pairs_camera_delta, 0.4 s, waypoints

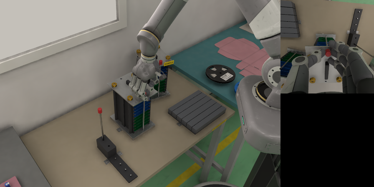R 21 -4 1215, -6 77 63, -76 37 -53, 13, tips 0 -17 176, 30 11 177, 0 19 179, -30 13 177. Base. Camera 1826, 1 -75 -66

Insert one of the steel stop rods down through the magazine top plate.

position x=+0 y=+2 z=+1 grip=-13 thumb thumb_x=+0 thumb_y=+5 thumb_z=-2 index index_x=+0 index_y=+0 index_z=+0 middle middle_x=+0 middle_y=-8 middle_z=-2 ring ring_x=+0 ring_y=+0 ring_z=+0 | base forward=+0 left=+0 turn_left=+0.0
